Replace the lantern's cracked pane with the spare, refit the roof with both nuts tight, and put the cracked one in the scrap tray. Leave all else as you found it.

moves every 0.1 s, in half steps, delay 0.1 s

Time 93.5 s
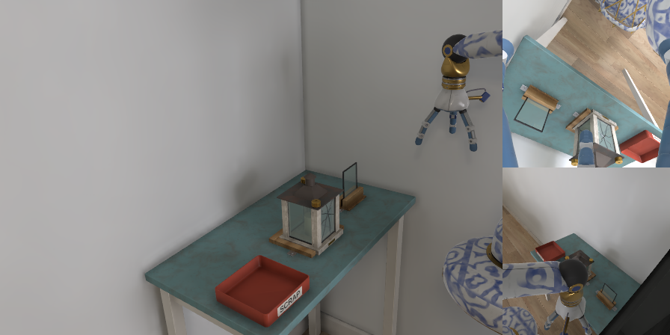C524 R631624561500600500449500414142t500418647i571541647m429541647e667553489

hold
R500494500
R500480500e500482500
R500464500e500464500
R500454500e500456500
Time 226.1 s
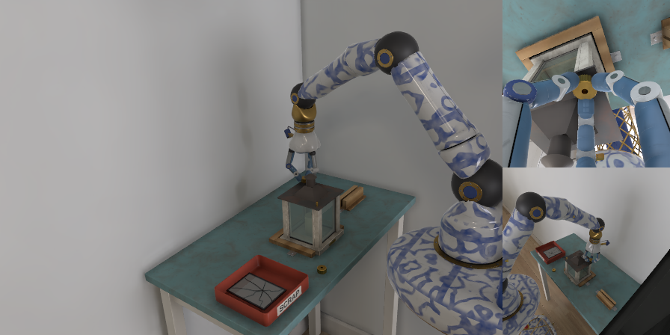C524 R530651571499600500599501486017t500483646i513507646m484509646e577553515

R500502500500566500500t500499500i501501500m499501500
R500502500500524500500t500498500i502501500m499501500
Rt500498500i502502500m498500500
Rt500496500i503502500m497501500
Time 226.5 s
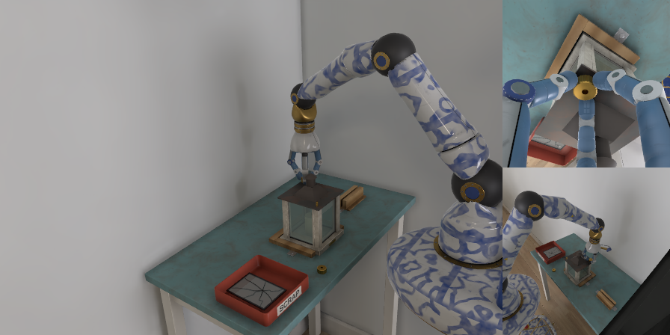C524 R530651571500600500579500439022t500481647i515508646m482511646e575553513

hold
Ri503502500
R499498499500472500500i503502500m500500499
R499492496500426500500m501500500
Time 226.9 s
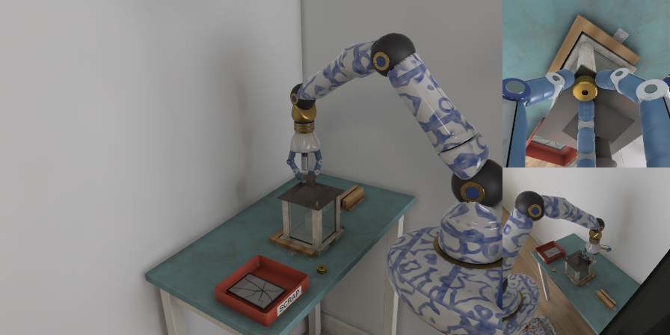C524 R530651571500600500579500439028t500477647i518510646m480512646e575553513

R499490496500396500500m500500501
R499492499499386501500m500500501
R500496500499386501500
R500498500501386501500
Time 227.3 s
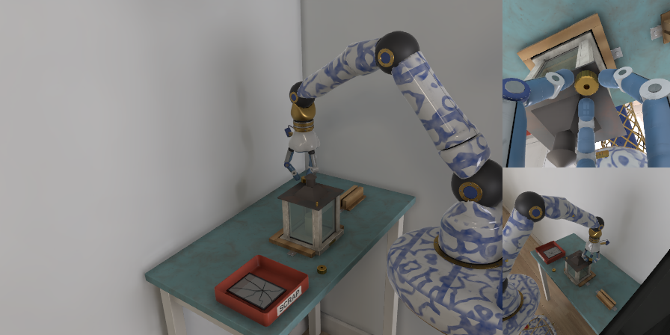C524 R530650571500600500600500504030t500477647i520511646m480512647e578553515

R500498500501384501500
R500498500499386501500
R501500501499386501500t500499500e522504524
R501500501500384500500
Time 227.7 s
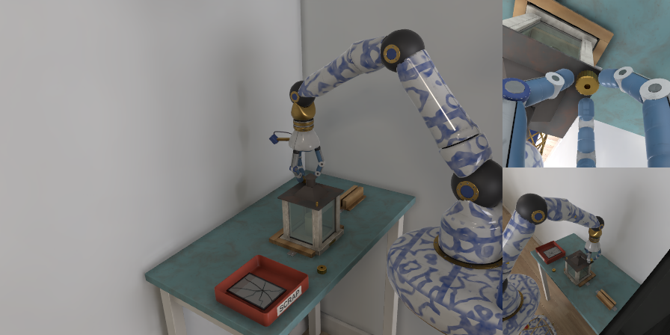C524 R530649571500600500561500580030t500477647i520512646m480512647e582553518

R500500500500384500500
R500500500499384501500
R500500500499384501500
R500498500500386500500
